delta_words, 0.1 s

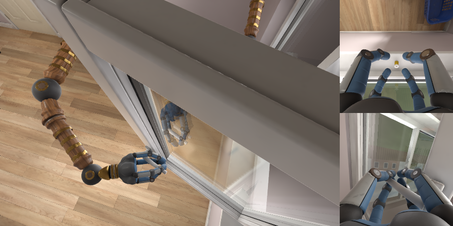R -86 814 115, 97 17 15, -3 -56 83, 13, tips 0 -16 178, 17 0 179, 0 17 179, -16 -1 178. L 403 1078 736, 11 99 -3, -48 8 88, 54, tips 0 37 179, 37 0 179, 0 -37 178, -37 0 179. Camera 1247, -6 91 40, 100 6 0

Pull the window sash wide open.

R left 12 up 1 near 22 tipnear 1 ccw 2 close 3t500503498i500500500m500500500r504495499 L tipaway 0i500500500m500500500r500500500
